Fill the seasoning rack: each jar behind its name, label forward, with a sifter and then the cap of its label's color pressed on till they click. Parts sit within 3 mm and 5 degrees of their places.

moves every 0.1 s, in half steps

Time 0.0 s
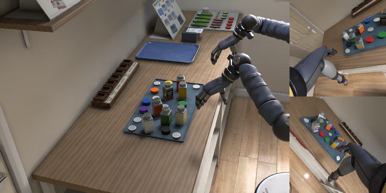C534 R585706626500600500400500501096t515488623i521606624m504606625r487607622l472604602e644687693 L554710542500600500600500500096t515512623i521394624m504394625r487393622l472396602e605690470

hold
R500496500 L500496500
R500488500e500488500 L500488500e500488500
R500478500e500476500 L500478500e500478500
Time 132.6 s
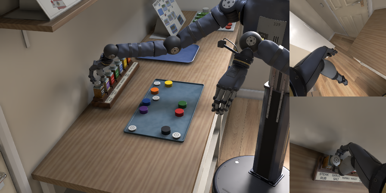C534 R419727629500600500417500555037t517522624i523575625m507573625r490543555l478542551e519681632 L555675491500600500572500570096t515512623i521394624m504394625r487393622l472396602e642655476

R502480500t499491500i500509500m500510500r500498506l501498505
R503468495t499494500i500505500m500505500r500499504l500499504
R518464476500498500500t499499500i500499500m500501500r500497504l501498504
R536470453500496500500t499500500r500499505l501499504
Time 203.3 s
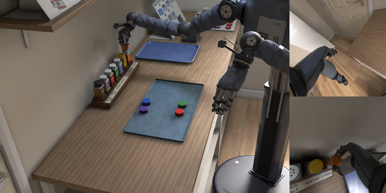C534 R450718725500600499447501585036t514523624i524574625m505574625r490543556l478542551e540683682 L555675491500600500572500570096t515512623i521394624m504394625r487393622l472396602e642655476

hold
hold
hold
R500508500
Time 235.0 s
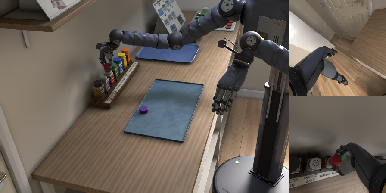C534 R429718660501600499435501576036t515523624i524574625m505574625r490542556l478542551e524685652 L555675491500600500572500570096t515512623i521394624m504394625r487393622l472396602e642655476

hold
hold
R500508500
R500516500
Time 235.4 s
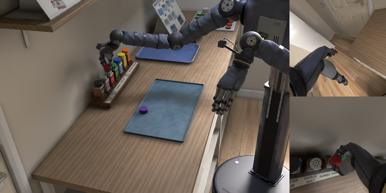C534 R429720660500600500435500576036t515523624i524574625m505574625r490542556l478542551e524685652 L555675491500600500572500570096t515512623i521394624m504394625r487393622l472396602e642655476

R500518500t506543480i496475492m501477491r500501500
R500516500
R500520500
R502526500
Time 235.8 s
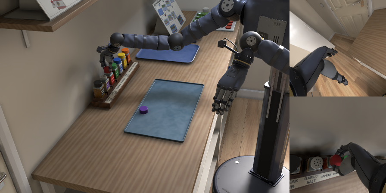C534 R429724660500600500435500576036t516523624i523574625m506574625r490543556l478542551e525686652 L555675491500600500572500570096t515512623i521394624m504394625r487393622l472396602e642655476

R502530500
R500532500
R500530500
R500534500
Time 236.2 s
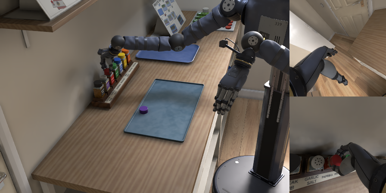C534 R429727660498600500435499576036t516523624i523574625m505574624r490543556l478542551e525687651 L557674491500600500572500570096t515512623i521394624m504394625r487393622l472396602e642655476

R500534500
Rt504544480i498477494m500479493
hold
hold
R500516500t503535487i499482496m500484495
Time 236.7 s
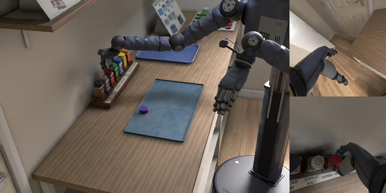C534 R429727660498600500435499576036t516523624i523574625m505574624r490543556l478542551e525687651 L556675491500600500572500570096t515512623i521394624m504394625r487393622l472396602e642655476

R500502500t501512498i499494499m500494499
R498500500t500499500i499500500m500500499
R500500498t500498500i499502500m500502500
R502498498t500498500i500504500m500503500
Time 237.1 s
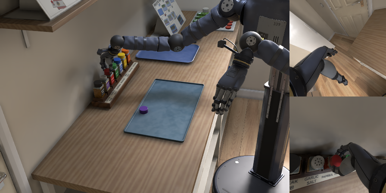C534 R429726660500600500435500576041t516520624i523576625m505576624r490543556l478542551e525687651 L555675491500600500572500570096t515512623i521394624m504394625r487393622l472396602e642655476

R502496500t500497499i500504500m500504500
R500482500t500490500i500509500m501509501r500498503l500498504
R504466497t499492500i500506500m501509501r500497504l500499503
R518462478500498500500t499495500i501502500m501504500r500499505l501498506
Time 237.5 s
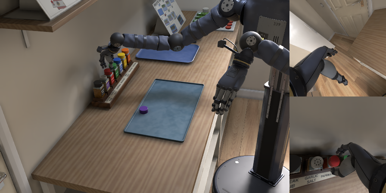C534 R430722659500600500435500576058t516512624i523584625m506585625r490541559l478540554e525687651 L555675491500600500572500570096t515512623i521394624m504394625r487393622l472396602e642655476

R539468456500496500500m500499500r500499503l501499503
R553474437500494500500m500497500l500500502e528534507
R561484425500492500500r500500502l500500502
R565500423500492498500r500500502
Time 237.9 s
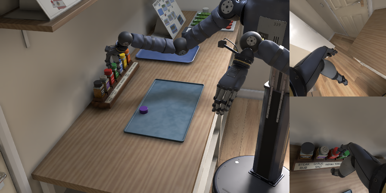C534 R441717645499600500431499573056t515512624i524582625m506582625r490541562l478540557e531693652 L555675491500600500572500570096t515512623i521394624m504394625r487393622l472396602e642655476

R565514423500492498500r500500502
R563528423500492498500r500500502l500500502
R561542425500492498500r500500502
R560548430500492500500r500500502
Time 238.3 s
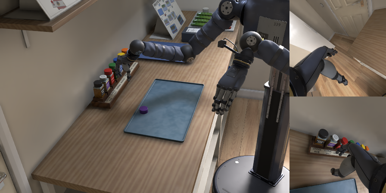C534 R455724629500600500427500569056t515512624i524582625m506582625r490540565l478539559e539702649 L555675491500600500572500570096t515512623i521394624m504394625r487393622l472396602e642655476

R560550430500492500500l501500501
R558550432500492498500e540528484
R556552432500492498500e538526485
R553550435500494500500e537526481
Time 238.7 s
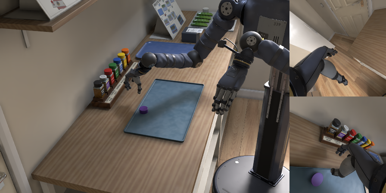C534 R467735614500600500423500564056t515512624i524582625m506582625r490540566l479539560e548709645 L555675491500600500572500570096t515512623i521394624m504394625r487393622l472396602e642655476

R550546440500496500500e534524477
R543540449e529518480
R533532461
R523522473
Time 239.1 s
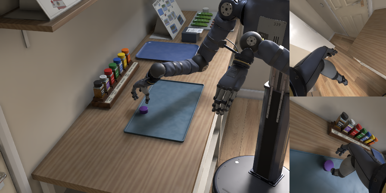C534 R476743604500600501423499563056t515512624i524582625m506582625r490540566l479539560e554713641 L555675491500600500572500570096t515512623i521394624m504394625r487393622l472396602e642655476

R515514483
R506508491
R502502498
hold
hold
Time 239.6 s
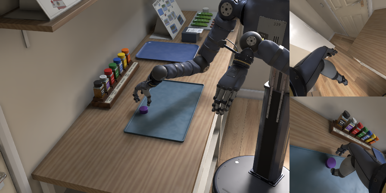C534 R477744602500600500423500563056t515512624i524582625m506582625r490540566l479539560e556714639 L555675491500600500572500570096t515512623i521394624m504394625r487393622l472396602e642655476

R500520502
R500540502
R500544500
R500536500t500503500i500497500m500497500
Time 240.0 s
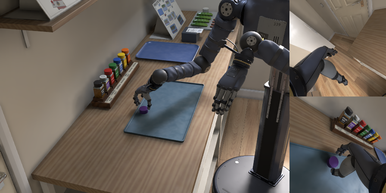C534 R477751602500600501423500563056t515512624i524582625m506582625r490540566l479539560e557715639 L555675491500600500572500570096t515512623i521394624m504394625r487393622l472396602e642655476

R500524500t500510500i499495500m500496499r500500499l500500499
R500512500t500502500i500497500m500498500r500500501l500499500
Rt501511499i499494500m500495499r500500499l500500499
R500500500t500497500i500501500m500500501r500500501l500500501
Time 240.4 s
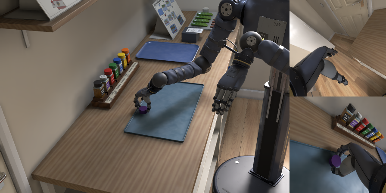C534 R477754602500600500423500563046t515518624i524578625m506579625r490540566l479539560e558715639 L555675491500600500572500570096t515512623i521394624m504394625r487393622l472396602e642655476

Rt500502500i500497500m500497500l500501500
Rt500497501i501500500m500490501
Ri501500500m500488500l500499500
Rt500507499i500496499m500498499r500500499l500499500
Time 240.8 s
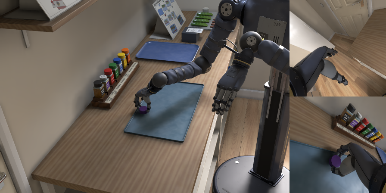C534 R477754602500600500423500563043t515516624i524577625m506571626r490540566l479540560e558715639 L555675491500600500572500570096t515512623i521394624m504394625r487393622l472396602e642655476

Rt502529493i498487498m500494496r500500497l500500498
Rt504545483i498479495m500487493l501500497
Rt504544481i498478494m499480491r500500497
R500490500t504543482i497475493m499477491r500500497l501501497
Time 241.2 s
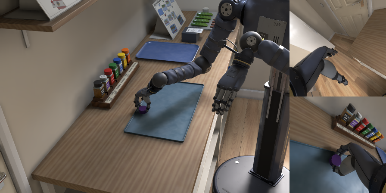C534 R477754602500600500423500563036t516523623i525575625m506574625r490540563l479539557e558715639 L555675491500600500572500570096t515512623i521394624m504394625r487393622l472396602e642655476

R500480500t503536487i497478495m500480493r500500497l501501497
R500468500t502530490i497482496m501483495r500500497
R500462500m501484495r500500497l500500498
R500462500t502532489l500500498
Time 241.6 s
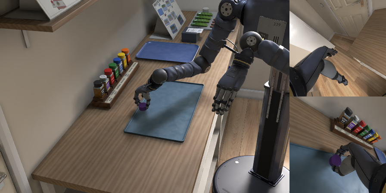C534 R477748602500600500423500563037t515522624i524574625m506573625r490540560l479540554e557715639 L555675491500600500572500570096t515512623i521394624m504394625r487393622l472396602e642655476

R500470500r500501497l500500498
R500482500
hold
Rr499501499l500501499
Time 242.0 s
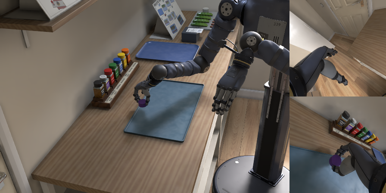C534 R477744602500600500423500563037t515522624i524574625m506573625r490541557l479541552e556714639 L555675491500600500572500570096t515512623i521394624m504394625r487393622l472396602e642655476

hold
R500498500
R491490508r500501499l500501499
R477478519
R465466529498502500500e470482514
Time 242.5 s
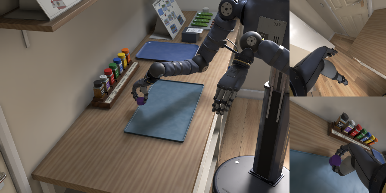C534 R475742604500600500422500563037t515522624i524574625m506573625r490542556l478542551e554714639 L555675491500600500572500570096t515512623i521394624m504394625r487393622l472396602e642655476

R454458537498504500500
R445452545500506500500
R436448549500508500500
R430446552500510500500
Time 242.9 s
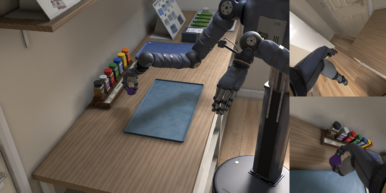C534 R461730615500600500426500567037t515522624i524574625m506573625r490542556l478542551e545708641 L555675491500600500572500570096t515512623i521394624m504394625r487393622l472396602e642655476

R431450554500510500500
R429454556500508500500
R429456556500508502500
R428460558500508502500t502534488i498481495m500483494r500501500
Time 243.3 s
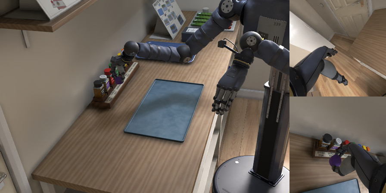C534 R445720627500600500431500572037t515522624i524574625m506573625r490542556l478542551e534699641 L555675491500600500572500570096t515512623i521394624m504394625r487393622l472396602e642655476

R426468559500508500500t503538485i498479494m500481493
R427482557500508500500t504542482i498477493m500479492
R431494554t505544481i497476493m499478492
R441502546502502502500
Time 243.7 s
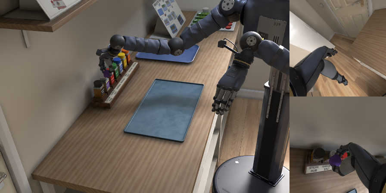C534 R430717639501600499434501575036t515522624i525574625m506573625r490543556l478542551e524688641 L555675491500600500572500570096t515512623i521394624m504394625r487393622l472396602e642655476

R454506535
R468506524
R481506516
Rt504541483i497478494m501480493
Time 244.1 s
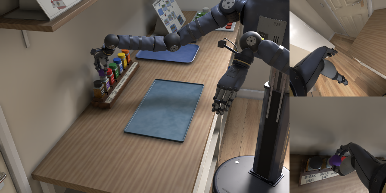C534 R424718644501600500434501575036t515522624i524574625m505573625r490543556l478542551e519681640 L555675491500600500572500570096t515512623i521394624m504394625r487393622l472396602e642655476

Rt503534488i498482496m501484495r499500499
R500500500t503532489i498483496m501485495
hold
R500500500
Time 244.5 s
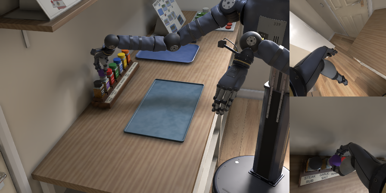C534 R424718644500600500434500575037t515522624i524574625m506573625r489543555l478542551e519681640 L555675491500600500572500570096t515512623i521394624m504394625r487393622l472396602e642655476

R500508500
R502514500
R502516500
R500516500
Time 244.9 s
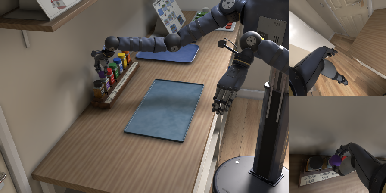C534 R424721644500600500434500575037t515522624i524574625m506573625r489543555l478542551e520682640 L555675491500600500572500570096t515512623i521394624m504394625r487393622l472396602e642655476

R500520500
R500526500
R500530500
R500532500
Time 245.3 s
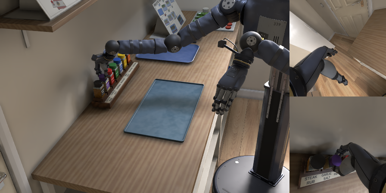C534 R423726644500600500434500575037t515522624i524574625m506573625r489543555l478542551e520682639 L555675491500600500572500570096t515512623i521394624m504394625r487393622l472396602e642655476

R502528500
R502534500t504536487i497481495m500483494
Rt505540484i497478494m499480493
R500532498499500496500t505544480i497477493m499478491
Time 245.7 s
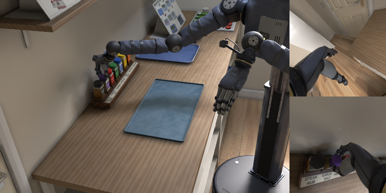C534 R424727644498600500434499575036t515522624i524573625m505573625r489543555l478542551e520682639 L556674491500600500572500570096t515512623i521394624m504394625r487393622l472396602e642655476

hold
Rm500479492
R500528500t504535488i498483496m500484495
R500514500t501512498i499494499m500494499
R500502500t500499500i500501500m500501500
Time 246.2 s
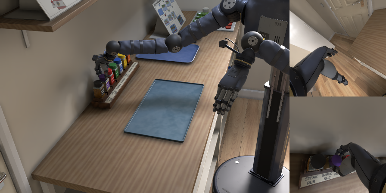C534 R424727644499600500434499575038t514521624i524574625m505573625r489543555l478542551e520683639 L556675491500600500572500570096t515512623i521394624m504394625r487393622l472396602e642655476

R500500500t500498500i500502500m500502500
R500500500t500497500i500503500m500503500
R502498500t500497500i500504500m500504500
R502492500t501492500i500507500m501507500r500498504l500498504
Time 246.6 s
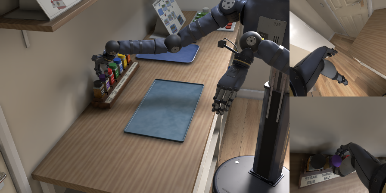C534 R424726644500600500434500575045t514517624i524578625m505577625r489543555l478542551e520683639 L555675491500600500572500570096t515512623i521394624m504394625r487393622l472396602e642655476

R500480500t501493500i500504500m501505500r500499503l500499503
R501468504t501496500r501498507l501498506
R512460522r500499504l501499503
R527458544t500497500i499504500m500504500e516514550
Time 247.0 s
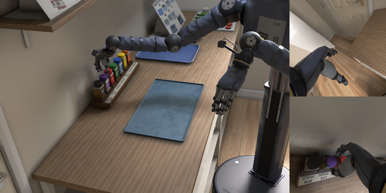C534 R425719647500600500434500575055t515512624i524581625m506581625r490540562l478539556e521683642 L555675491500600500572500570096t515512623i521394624m504394625r487393622l472396602e642655476

R539462564t500493501i499508501m500508501r500500502l500500502
R545468579r500500502
R547472585t500495500
R547474585r500500502l501500502
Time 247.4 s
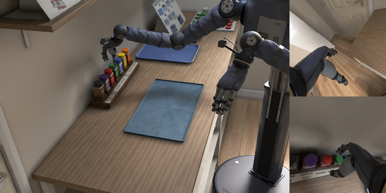C534 R435712664500600500434500575069t515505625i523589626m506589626r490540564l478539558e527687656 L555675491500600500572500570096t515512623i521394624m504394625r487393622l472396602e642655476

R548474582r500500502
R548472582
R549472584
R549474584
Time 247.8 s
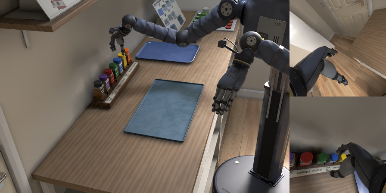C534 R445707682500600500434500575070t515504624i523589626m506589626r490540566l479539560e535689669 L555675491500600500572500570096t515512623i521394624m504394625r487393622l472396602e642655476

R548474582
R548474582
R545474579
R542476573e527496534
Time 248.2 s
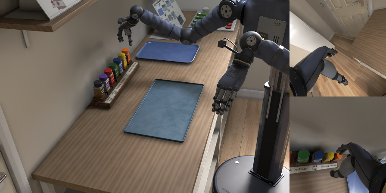C534 R455701700500600499434500575070t515504624i523589626m506589626r490540566l479539560e542690677 L555675491500600500572500570096t515512623i521394624m504394625r487393622l472396602e642655476

R536480560
R528484550
R519490535
R512494522
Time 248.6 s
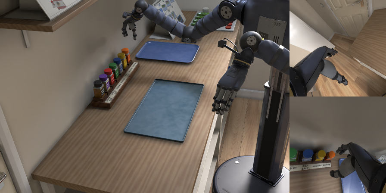C534 R461698710500600499434500575070t515504624i523589626m506589626r490540566l479539560e546690681 L555675491500600500572500570096t515512623i521394624m504394625r487393622l472396602e642655476

R506496509
R502498502
hold
hold
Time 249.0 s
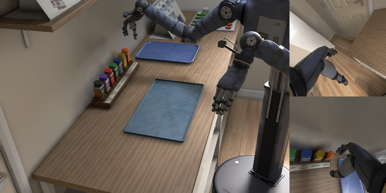C534 R461698711500600500434500575070t515504624i523589626m506589626r490540566l479539560e546690682 L555675491500600500572500570096t515512623i521394624m504394625r487393622l472396602e642655476

hold
hold
hold
hold
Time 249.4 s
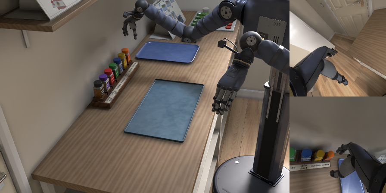C534 R461698711500600500434500575070t515504624i523589626m506589626r490540566l479539560e546690682 L555675491500600500572500570096t515512623i521394624m504394625r487393622l472396602e642655476

done
